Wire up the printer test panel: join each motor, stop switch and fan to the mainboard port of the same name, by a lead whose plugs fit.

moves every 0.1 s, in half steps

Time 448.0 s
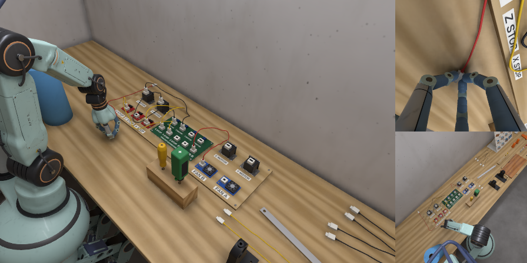C544 R417703453511599498597489476007t500486646i507507644m493507644e389580396

hold
hold
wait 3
Rt500500499i502498500m497498500
Rt500495500i508502501m491502501
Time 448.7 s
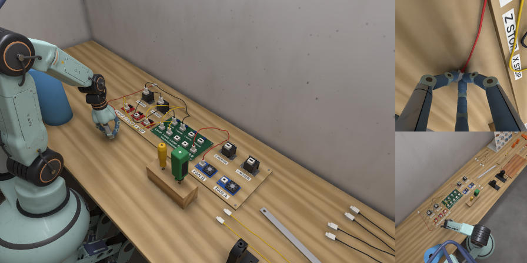C544 R417703453511599498597489476007t500485646i507507645m493507644e389580396

Rt500492501i512504502m488504502
Rt500493501i513505502m488505502
hold
R501498502i503502501m497501501
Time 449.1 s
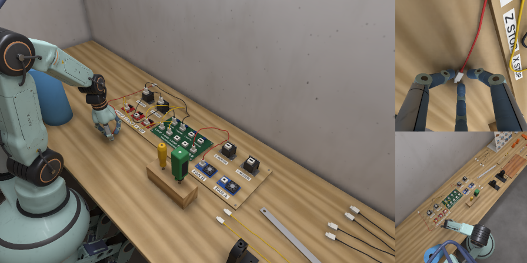C544 R417704453511599498597489476029t500478647i519511646m481511646e389580396

hold
hold
hold
Ri500499500
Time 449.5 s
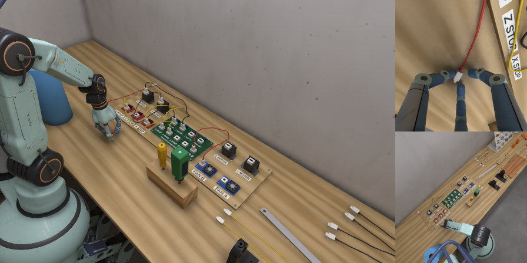C544 R417703453511599498597489476030t500477647i520512647m480511647e389580396

hold
hold
hold
R500484500501496497500t500501499i498499499m502499499
R501470502505490496500t500509497i489494495m511494495
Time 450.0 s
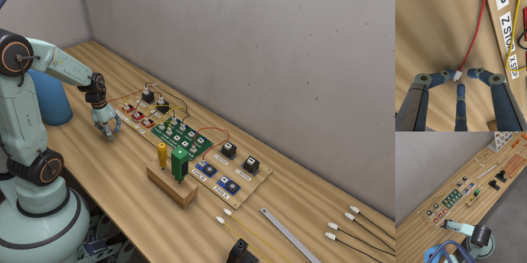C544 R417701453512599499597488478028t500478646i519511647m481511646e388580395

R501466506506480493500t500503500i497499500m503499500
R502470510505470491500t500510496i486492493m514492493
R503474516505464491500t500498502i502502502m497502502
R505476520502464490500i503502502
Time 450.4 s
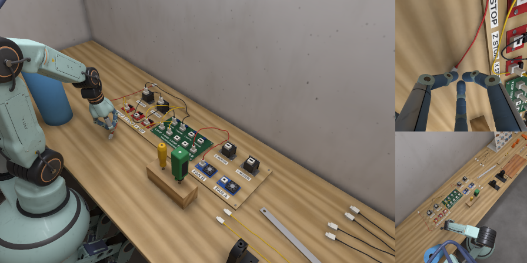C544 R418695456518598506598482500012t500484645i511506644m489507644e386579388

R506476522501464488500i507504504
R506478523501464488500
R506480523499464489500
R507480525499464489500
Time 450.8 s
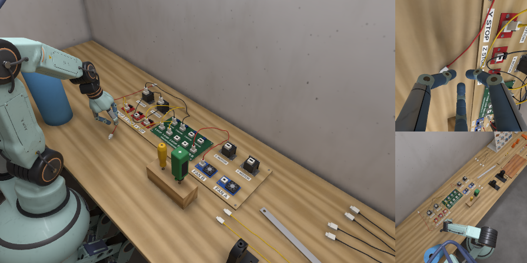C544 R419690461523597512593474527022t500481647i516509647m483510646e386579385

R507480525498464490500
R507482525497464488500
R506484528497464488500
R507484530497464488500
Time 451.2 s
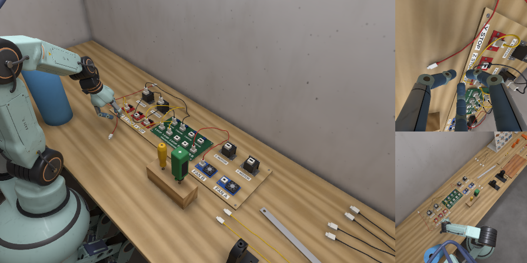C544 R421686468527595517580468551022t500481647i516509647m483510646e386579386

R508486532496466486500
R510488531494466487500
R510490531494464487500
R508492532492466488500
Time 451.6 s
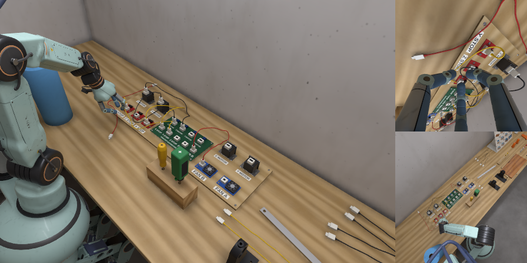C544 R423683474531593520560464571022t500481647i516509647m483510646e387579389

R509492533491466486500
R509494533491466486500
R509496533491466486500
R509498533491466486500
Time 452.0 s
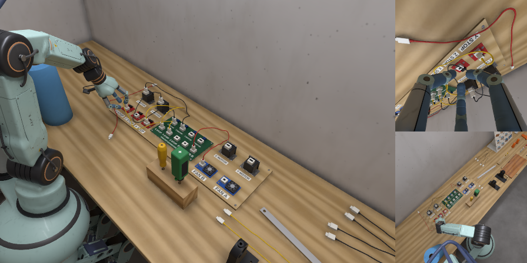C544 R425682482535591522536465586022t500481647i516509647m483510646e389580394

R509500533490466487500
R509500533489468485500
R510500535489468485500
R512500534489466485500
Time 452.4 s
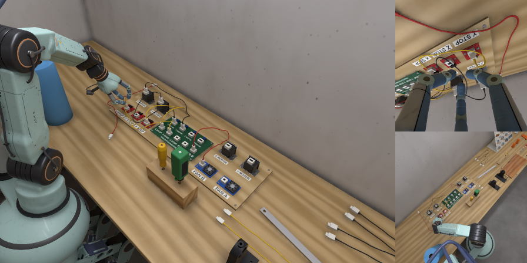C544 R427682489539589524510470595022t500481647i516509647m483510646e390581400

R511500533489466485500
R509500533489468485500
R510500535489468485500
R510500535489468485500
